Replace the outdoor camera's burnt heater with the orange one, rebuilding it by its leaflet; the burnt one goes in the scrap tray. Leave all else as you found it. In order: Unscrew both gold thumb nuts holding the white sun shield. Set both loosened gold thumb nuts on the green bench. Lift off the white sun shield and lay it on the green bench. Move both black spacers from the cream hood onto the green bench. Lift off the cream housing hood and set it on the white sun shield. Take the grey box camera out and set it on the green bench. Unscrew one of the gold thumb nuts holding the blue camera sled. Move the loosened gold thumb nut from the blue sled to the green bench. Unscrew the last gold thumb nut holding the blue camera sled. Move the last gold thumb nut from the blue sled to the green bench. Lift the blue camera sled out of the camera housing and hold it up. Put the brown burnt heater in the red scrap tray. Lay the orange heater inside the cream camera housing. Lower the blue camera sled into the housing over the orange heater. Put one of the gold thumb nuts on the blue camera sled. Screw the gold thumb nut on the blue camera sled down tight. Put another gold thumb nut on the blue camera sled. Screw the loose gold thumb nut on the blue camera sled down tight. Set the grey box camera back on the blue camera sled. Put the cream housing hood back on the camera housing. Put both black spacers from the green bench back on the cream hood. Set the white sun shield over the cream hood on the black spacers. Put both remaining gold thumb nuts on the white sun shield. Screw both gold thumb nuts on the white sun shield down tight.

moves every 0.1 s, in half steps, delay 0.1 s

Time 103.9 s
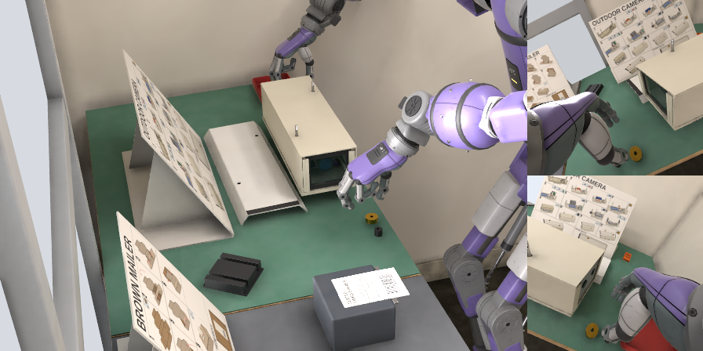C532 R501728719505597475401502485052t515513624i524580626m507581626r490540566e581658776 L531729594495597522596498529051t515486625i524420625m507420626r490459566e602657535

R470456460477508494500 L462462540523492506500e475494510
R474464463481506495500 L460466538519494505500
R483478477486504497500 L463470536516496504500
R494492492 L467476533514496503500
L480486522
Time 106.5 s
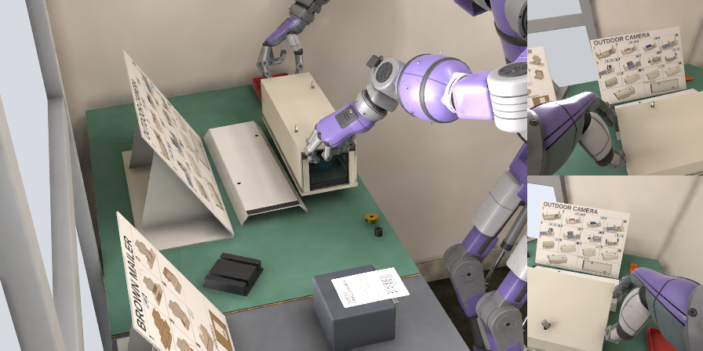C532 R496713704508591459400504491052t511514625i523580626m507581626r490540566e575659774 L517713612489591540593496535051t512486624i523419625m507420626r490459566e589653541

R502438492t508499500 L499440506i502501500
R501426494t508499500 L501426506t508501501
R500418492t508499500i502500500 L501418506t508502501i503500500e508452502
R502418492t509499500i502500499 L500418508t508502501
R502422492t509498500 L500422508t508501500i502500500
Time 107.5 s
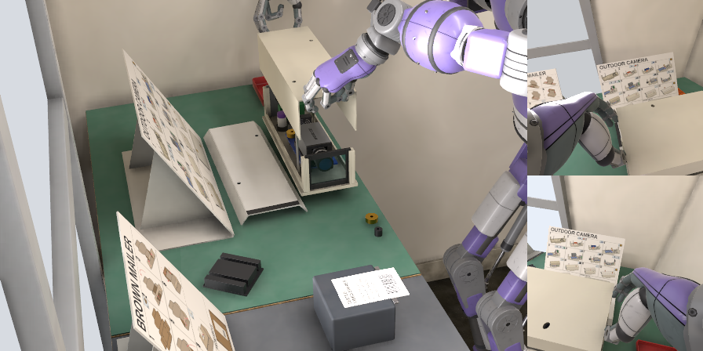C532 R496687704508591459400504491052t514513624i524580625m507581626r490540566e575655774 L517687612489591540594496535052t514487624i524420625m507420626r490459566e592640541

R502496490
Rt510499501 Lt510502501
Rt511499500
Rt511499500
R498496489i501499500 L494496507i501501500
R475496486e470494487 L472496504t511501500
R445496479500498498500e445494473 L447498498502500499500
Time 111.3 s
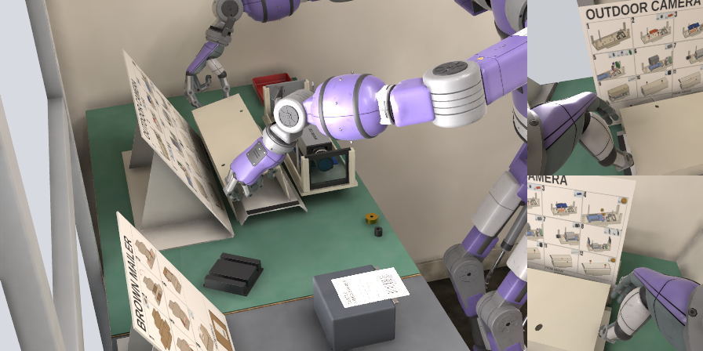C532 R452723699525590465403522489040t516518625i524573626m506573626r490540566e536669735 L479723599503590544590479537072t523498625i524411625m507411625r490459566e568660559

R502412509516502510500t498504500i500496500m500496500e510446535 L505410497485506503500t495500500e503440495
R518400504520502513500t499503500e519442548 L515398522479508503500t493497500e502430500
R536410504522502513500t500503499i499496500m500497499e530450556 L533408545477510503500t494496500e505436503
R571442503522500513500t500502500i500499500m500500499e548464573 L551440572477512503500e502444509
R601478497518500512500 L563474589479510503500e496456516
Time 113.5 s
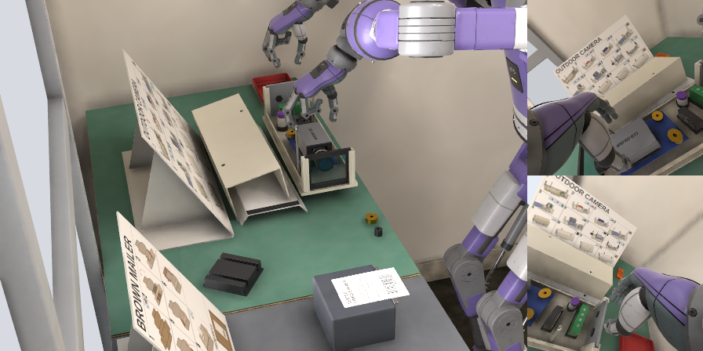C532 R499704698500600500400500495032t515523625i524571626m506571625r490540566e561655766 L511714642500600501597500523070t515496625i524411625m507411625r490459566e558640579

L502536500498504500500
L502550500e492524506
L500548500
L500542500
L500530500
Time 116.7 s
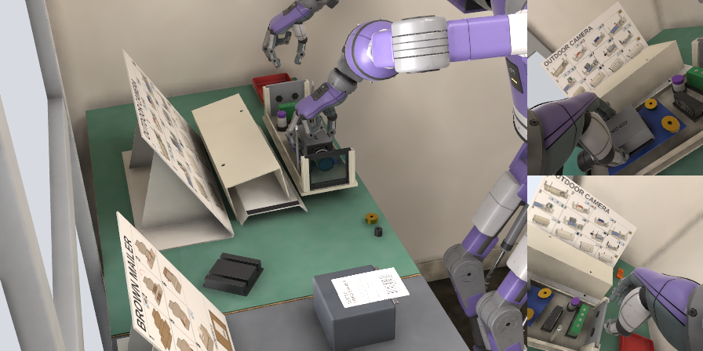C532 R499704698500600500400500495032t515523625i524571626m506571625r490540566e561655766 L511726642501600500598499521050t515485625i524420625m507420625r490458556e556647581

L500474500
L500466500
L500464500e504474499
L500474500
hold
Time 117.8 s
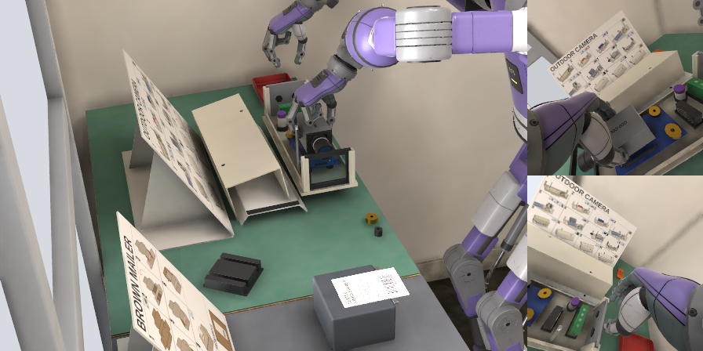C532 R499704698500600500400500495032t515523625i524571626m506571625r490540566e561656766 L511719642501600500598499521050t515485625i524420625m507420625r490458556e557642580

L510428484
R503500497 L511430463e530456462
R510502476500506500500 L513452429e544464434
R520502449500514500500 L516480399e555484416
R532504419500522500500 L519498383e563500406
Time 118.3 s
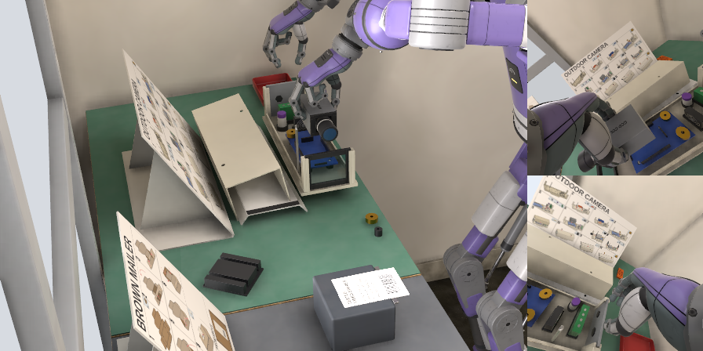C532 R501704694500600500400500500032t515523625i524571626m506571625r490540566e557655763 L514705629500600500598500521050t515485625i524420625m507420625r490458556e566634567

R539504398500528500500e413496418 L520498379498500500500e574506406
R543504389502532500500e403494391 L519496383e580506414
R542516393502532500500e410502378 L519498385e583510421
R532554419500530500500e436528396 L521500388e587514428
R520584449500528500500e461548423 L519500385498500500500e591518437
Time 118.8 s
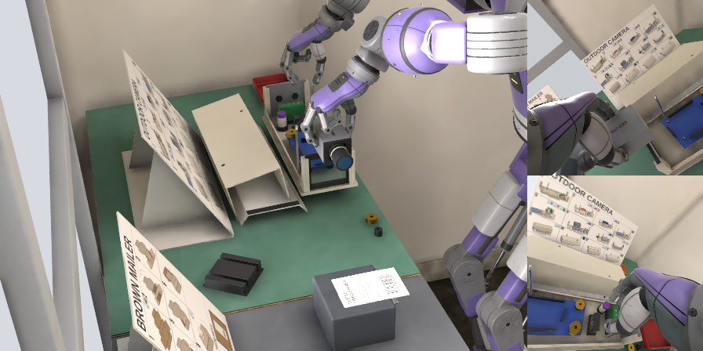C532 R511709668500600500403500526032t515523625i524571626m506571625r490540566e536657738 L520705599500600499598500521050t515485625i524420625m507420625r490458556e587636545

R509590478500522500500e481550452 L518514391e585526446
R504578493500516500500e492542473 L517536403e569534459
R500554500e500528492 L510564439e536538478
R500542502e501520496 L505592468e504542491
R500532502 L502606492e479544503
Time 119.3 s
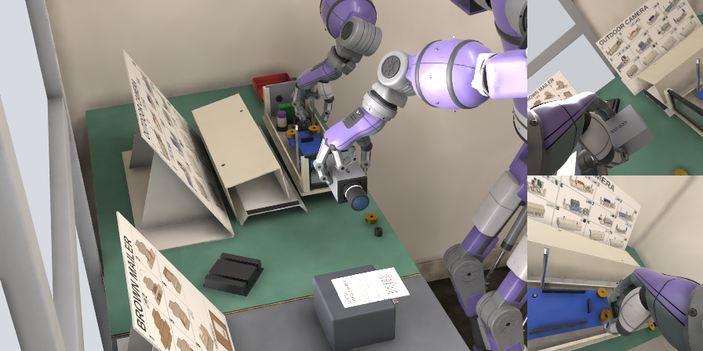C532 R512727665500600501407500537032t515523625i524571626m506571625r490540566e534667730 L523718578501600499598500521050t515485625i524420625m507420625r490458556e601645536

R500524500 L500600500
R500518500 L500580500
R502516500 L502566500e489546502
R500508500 L500544502
L500532500
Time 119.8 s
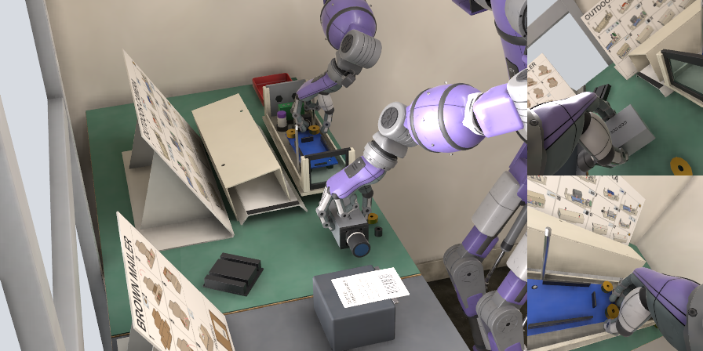C532 R512732665500600500407500537032t515523625i524571626m506571625r490540566e534669730 L523738578501600499598500521050t515485625i524420625m507420625r490458556e596656537

L500518500
L502516500t502475495i499513498m499512497r500499500
Lt501491499i500504500m500504499r500499500
Lt500501500i500499500m500499500r500501500
Lt500501500i500499500m500499500r500501500
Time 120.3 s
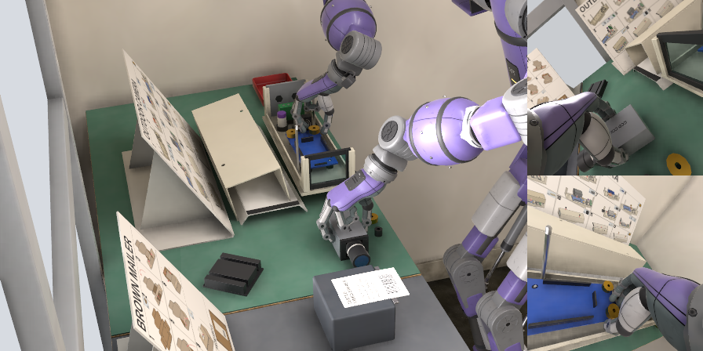C532 R512732665500600500407500537032t515523625i524571626m506571625r490540566e534669730 L523742578500600499598500521052t515486625i524419626m506420625r490457556e596658537

Lt500502500i500498500m500498500
L500500500t500502500i500498500m500498500
Lt500506500i500495500m500495500r500500502
Lt500509500i500491500m500491500r500501505
Lt500507500i500494500m500494500r500501505
Lt500503500i500498500r500501506
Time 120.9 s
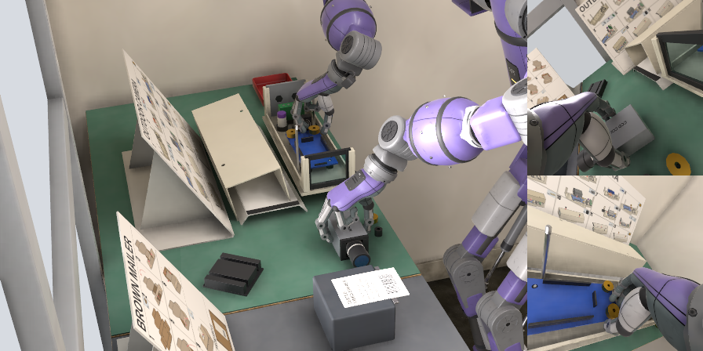C532 R512732665500600500407500537032t515523625i524571626m506571625r490540566e534669730 L523742578500600498598500521068t515495625i524411626m506411625r490459559e596658537

Lr500501505
Lr500501504
hold
Lr500500501
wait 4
Rt500506500i500494500m500496501
hold
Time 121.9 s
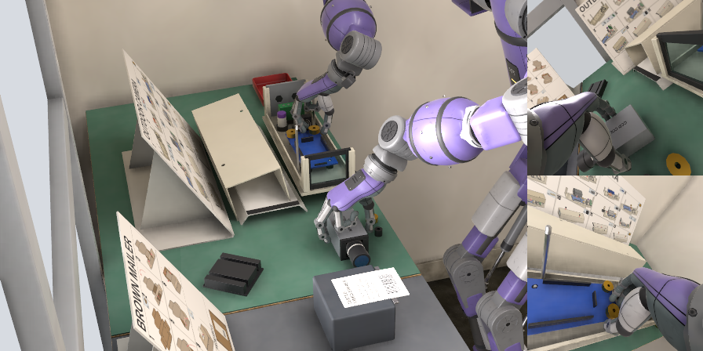C532 R512732665500600500407500537030t515525625i524569626m506570625r490540566e534669730 L523742578500600498598500521071t515496625i524411626m506410625r490460566e596658537

R500500500498498500500t500506499i500494499m500495500
Ri500494500m500494500
R500498500500498500500t500500499i500495500m500494500
Ri499500500m500495500
R500500500500498500500t500505499i499496499m500498499
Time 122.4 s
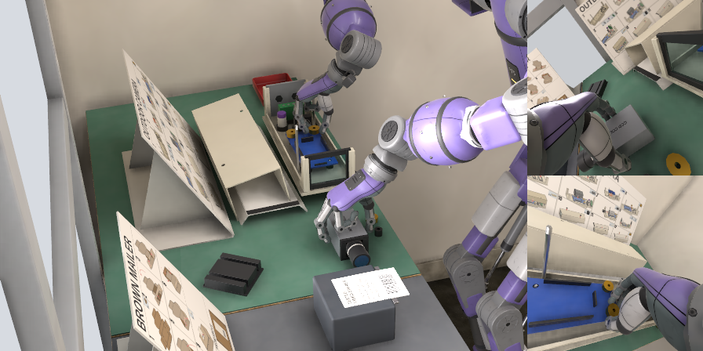C532 R512731665500600500407500536020t515528624i525563626m506563626r490540566e534669730 L523742578500600498598500521071t515496625i524411626m506410625r490460566e596658537

Rt501517495i498491497m500494496r500500498 L500498500
R502500500t502522493i498488496m500491495r500500497
hold
R500500500500496500500i498488496r500500497
R500498500500476500500r500500497
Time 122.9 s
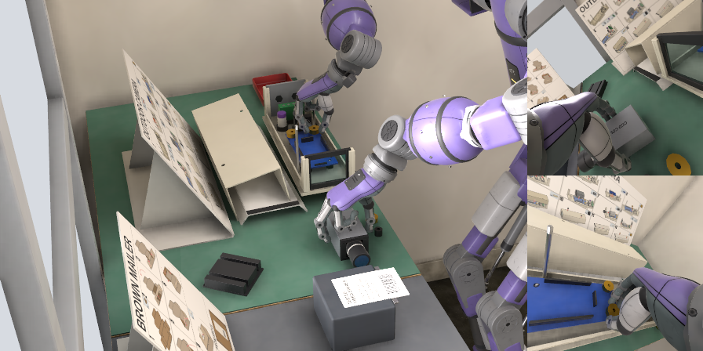C532 R512732665500600500406500534017t515530624i524562625m506562625r490541562e534669731 L523741578500600498598500521071t515496625i524411626m506410625r490460566e596658537

R500498500500454498500
R500500500500440500500r500500497e521478550
R500498500500436500500
R500498500500436500500
R500500500500436500500t502522493i498487496m500490496r500501498
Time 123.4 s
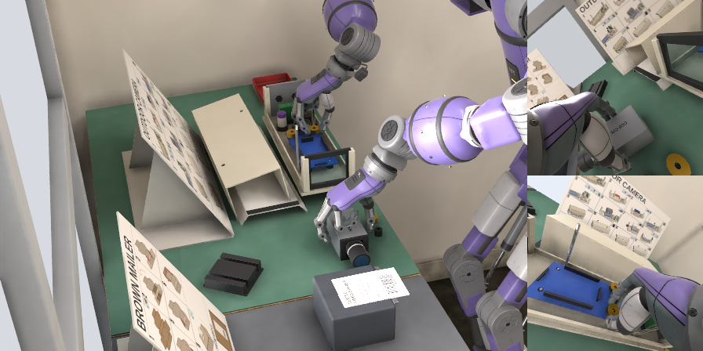C532 R512732665500600500400500491017t515530624i524562625m506562625r490541559e539665743 L523741578500600499598500521071t515496625i524411626m506410625r490460566e596658537

R500498500498432500500t502523492
R500498500498428500500e531476544
R502500500500420500500r500501499
R502500500500412498500t503526491i497485495m499488495
R502500500500420498500t503527489i497484494m499487494r500501499e503456505
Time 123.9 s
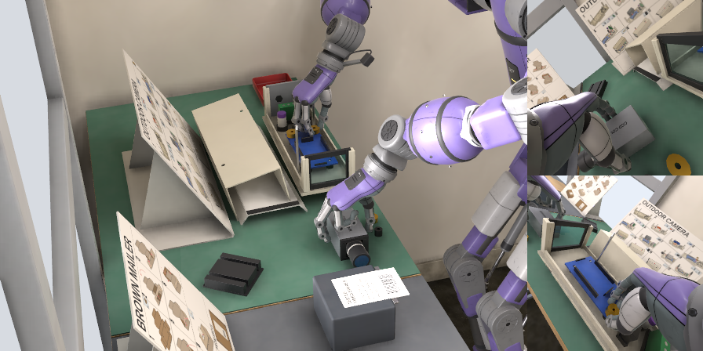C532 R512732666500600501426501433017t515531624i525562626m506562625r490542556e546659752 L523741578500600498598500521071t515496625i524411626m506410625r490460566e596658537

R502500500498430500500
R500500500500438500500
R498500500500438500500e491498487
R498500500500434500500e494532492
R500500500500430500500e494554492
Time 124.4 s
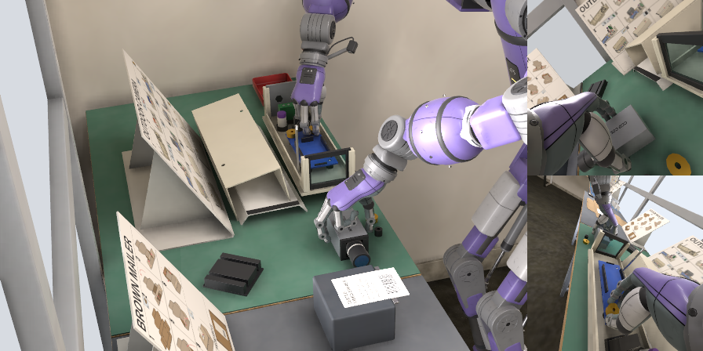C532 R512732666500600501483501401015t517531624i525562626m506561625r490543556e544655750 L523741578500600498598500521071t515496625i524411626m506410625r490460566e595658537

R500500498500424500500e488558481
R500500498500412500500
R502500499498398500500t500526490i496484494
R502500499498388500500
R502498499500392500500e455508413
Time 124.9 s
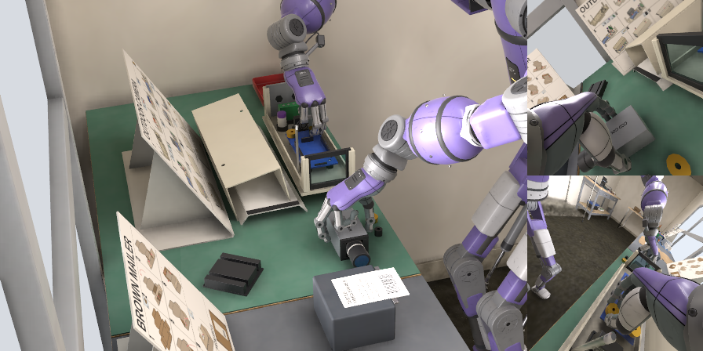C532 R512732666500600500552500414015t517531624i525562626m506561625r490543556e538666739 L523742578500600498598500521071t515496625i524411626m506410625r490460566e595658537

R502498499502428500500
R502498500502472500500
hold
R500500500
hold
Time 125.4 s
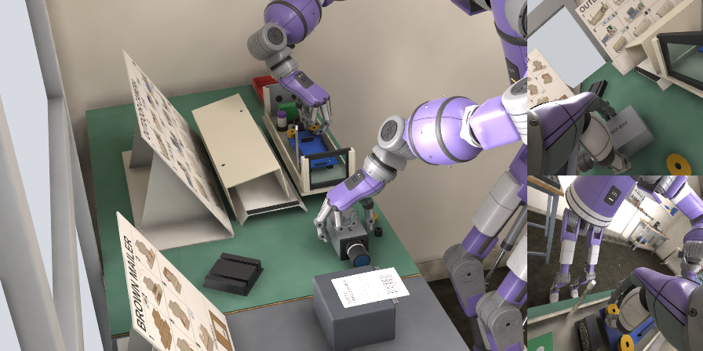C532 R512732665501600500582499443016t516531624i524562625m506561625r490543556e534666731 L523741578500600498598500521071t515496625i524411626m506410625r490460566e596658537

Rt500527489m500489495
Rt500521493i498488496m500492497
R502498500500502500500t500507498i499496499m500497499
R502498500500504500500t500499500i500501500m500501500
R502498500500506500500t500499500
R500498500500512500500t500499500i500502500m500502500
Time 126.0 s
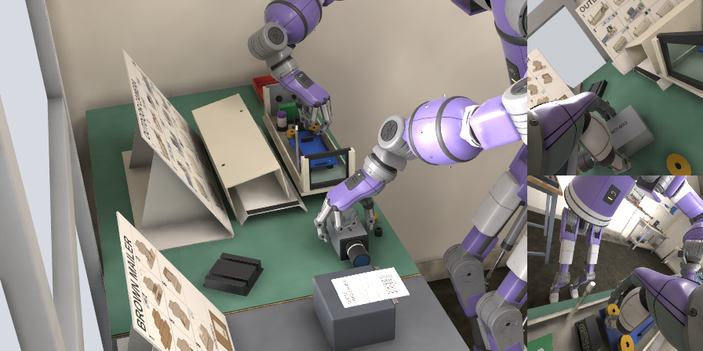C532 R512731665500600500581500441019t516528624i525563626m505562625r490543556e534666732 L523742578501600498598500521071t515496625i524411626m506410625r490460566e596658537

R500498500500548500500t500499500i500502500m500502500
R500498500500586502500t500496500i500506500m500506500r500499502e534488572
R501500502500610502500t500496500i499505500r500499505
R501500502500612500500t499497500m501504500r500499505
R500500500498598500500t499500500r500499506e535466553
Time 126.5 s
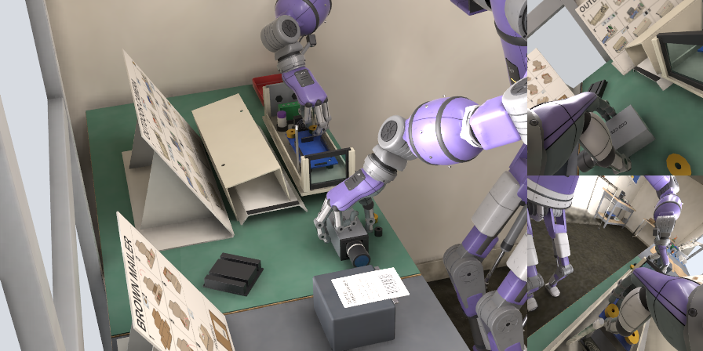C532 R512731666500600501532501405030t516524624i524569626m506568625r490542559e542664747 L523741578500600499598500521071t515496625i524411626m506410625r490460566e596658537

R500498500498582500500r500499505
R500500500500572500500r500499504
R502500500500570500500
R502500499498568500500r500500501
R500500498498568500500r500500501e505506505
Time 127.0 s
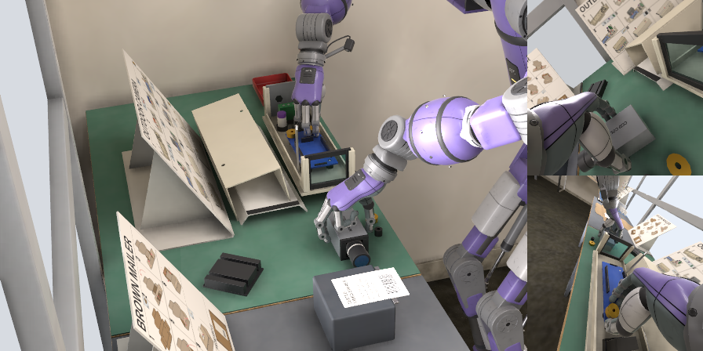C532 R512731666500600501458501409030t515524624i524569626m506569625r490540565e547658753 L523741578500600498598500521071t515496625i524411626m506410625r490460566e596658537

R500502500500574500500
R498498500500586502500
R498498500500596502500
R496498499500604502500e462528446
R497500497500612500500
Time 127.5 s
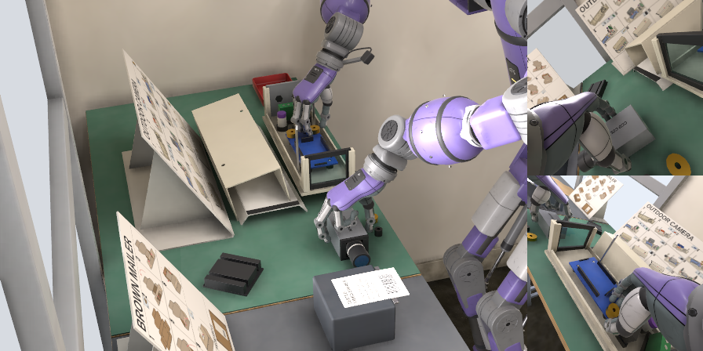C532 R512731666501600500407501464030t515524624i524569626m506569625r490540566e543664748 L523741578500600498598500521071t515496625i524411626m506410625r490460566e595658537

R499500498500616500500
R500500500502604500500t500504500i500495500m500497500e456528409
R500500500504568501500t500505500i500494500m500495500
R500500500502530500500t500505500i500494500m500495500
Rt500505500i500493500m500495500
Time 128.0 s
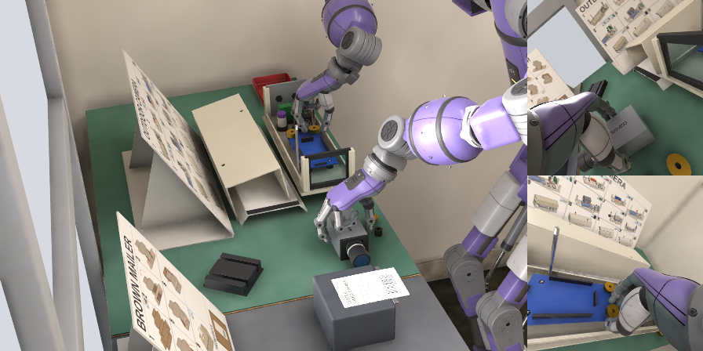C532 R512731665500600500406500534021t515528625i524564626m506565625r490540566e534670731 L523742578500600498598500521071t515496625i524411626m506410625r490460566e596658537

R500502502500504498500t500499500i500493500m500499500
R500502502502504499500t500503499i500497499m500498499
R502502500502494500500t501509497i499496498m500496498r500500498
R502502500500452500500t501516495i498495497m499494497r500500497
R500500500500410500500t501511497i499495498m499496498e535472578
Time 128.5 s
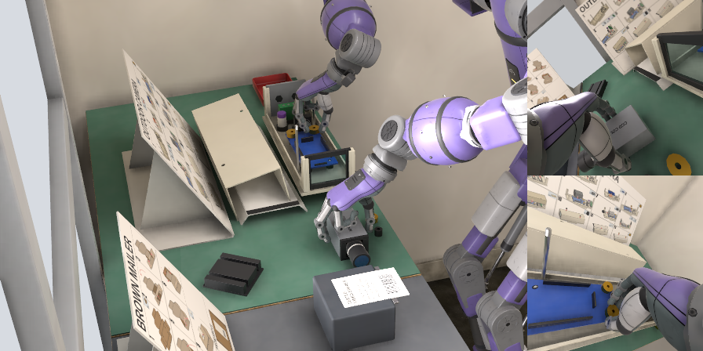C532 R512731665500600500405500532018t515530624i524562626m507564625r490540565e535670734 L523742578501600499598500521071t515496625i524411626m506410625r490460566e596658537

R500500502500386500500r500500497
R500500502500384500500t500511497i499494498m500496499r500500497
R501500502498388500500t499513497i498493498m500495499e547468571
R502500500499396498500r500500497e527454541
R500500500498408500500i499492498m500494498 L500500500
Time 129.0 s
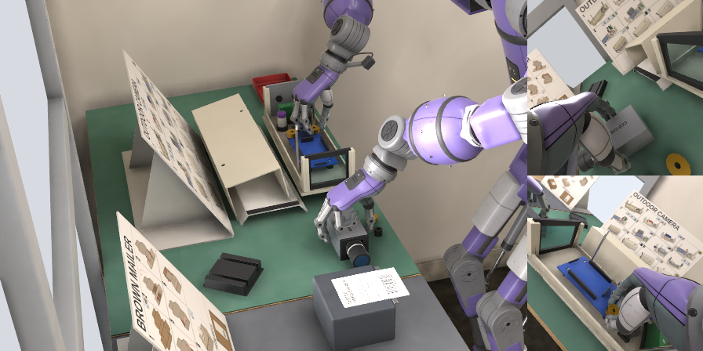C532 R512731665500600501420501440017t516531624i524562626m506564625r490540561e546660752 L523742578501600499598500521071t515496625i524411626m506410625r490460566e595658537

R500500502498424500500r500501497
R500500502498432500500
R498500501500436500500
R498500500500436500500t500512496r500501499
R498500500500436500500e491528487
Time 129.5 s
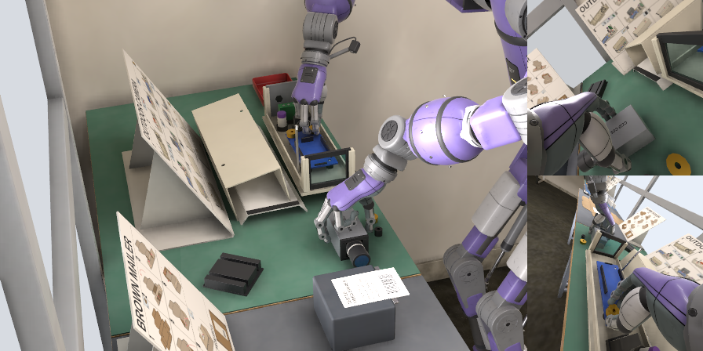C532 R512731666500600500473501404017t515531624i524562626m506564625r490541557e545655751 L523742578500600498598500521071t515496625i524411626m506410625r490460566e596658537

R498500500500434500500e489548485
R498500500500422500500t500513496r500501499
R500500500500400500500
R500500500500388500500
R500500500500380500500t499512497
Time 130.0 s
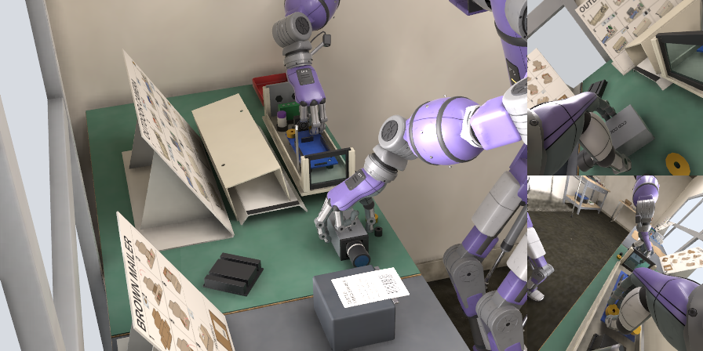C532 R512731666500600500552500414017t516530624i524561626m506563625r490543556e539665741 L523741578500600498598500521071t515496625i524411626m506410625r490460566e596658537

R500498498500410500500t500506499i499497499m500497499e463506423
R500498498500458498500t500499500i500501500m500501500
hold
R500502500502502500500t499499500i500502500m500502500
R500500500502532500500t499499500i500502500m500503500
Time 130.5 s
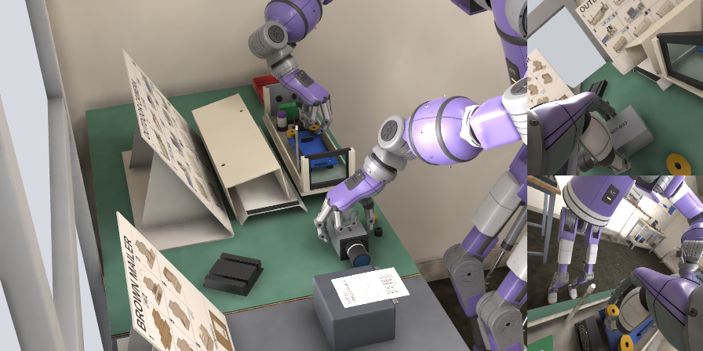C532 R512731666500600499581499441021t516528624i524563626m506564625r490543556e534666732 L523742578500600498598500521071t515496625i524411626m506410625r490460566e595658537

R500500500502574500500t499497500i500503500m500504500
R501500502500604500500t499496499i500503500e542488582
R501500502500612500500t500498500i500505500r500499502
R500500500500604500500m500501500r500499505e539466563
R500498498500590502500r500499505
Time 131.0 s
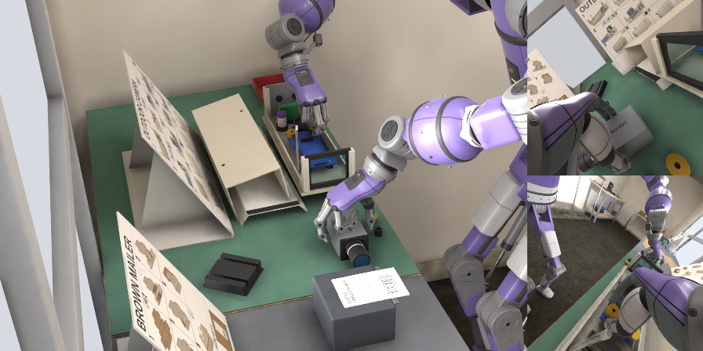C532 R512731666500600501521501402029t515524624i524568626m506568625r490542557e543662748 L523742578500600498598500521071t515496625i524411626m506410625r490460566e596658537

R500498500498576501500r500499506
R502500500498568500500r500499505e514474518
R502500500498568500500r500499504
R500498498500568500500i499499500
R500502500500570500500
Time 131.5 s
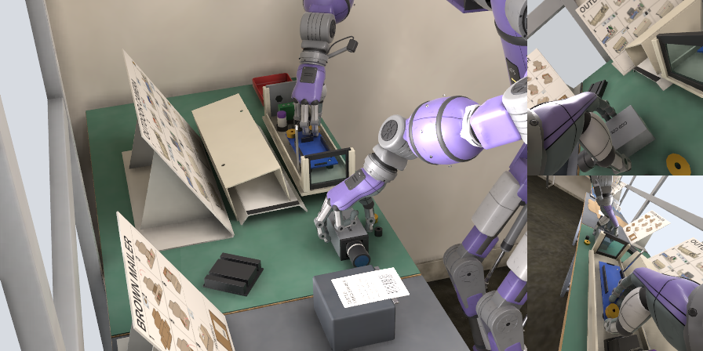C532 R512731666500600500457500410030t515525624i524570626m506569625r490541565e547657753 L523741578500600498598500521071t515496625i524411626m506410625r490460566e595658537

R498500500500580500500
R498500500500592500500r500500501e483528477
R499498498500604502500
R497498497500610502500e456530436
R498500500500612502500
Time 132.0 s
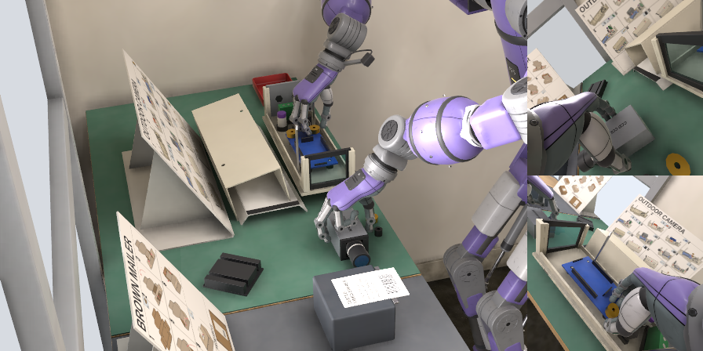C532 R512731665501600500406501467029t515525624i523569626m506569625r490541566e541665745 L523742578500600498598500521071t515496625i524411626m506410625r490460566e595658537

R498500500502614500500t500501500i500498500e450530406
R500500500502582500500t500505500i500494500m500496501
R500500498502540500500i500494500
R501502502502514500500t499505500i500494500m500495500
R501502502502506499500t499500500i500498500m500494500
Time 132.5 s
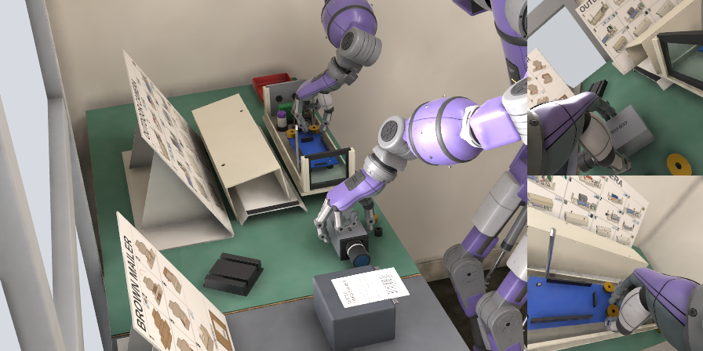C532 R512731665500600499406500534022t515528625i523564626m506565626r490541566e535670731 L523742578500600498598500521071t515496625i524411626m506410625r490460566e595658537

R500502500502506499500m500494499
Rm500497500
R500500500500470500500t501508498i500494498m500499498r500500499
R502500500498422500500t502513497i499492498m500497498r500500497e527472566
R502500500498394500500m500496498
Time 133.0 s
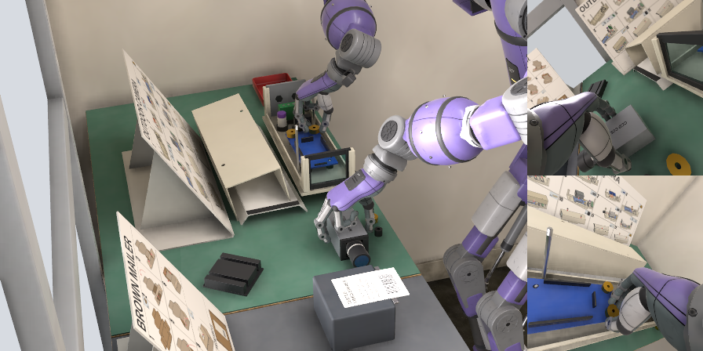C532 R512731665500600500401500514018t515529624i524563626m506562625r490541565e536668736 L523742578501600499598500521071t515496625i524411626m506410625r490460566e595658537

R502500500500384500500t501512497i499492498m500495498r500500497
R500500500500386500500t501513497i498490497m500494498r500500497e548468575
R502500500500392498500t501514496r500500497e535458551
R502500500499402498500i498490497r500500497
R502500500498420500500t501514496r500500497e508464510
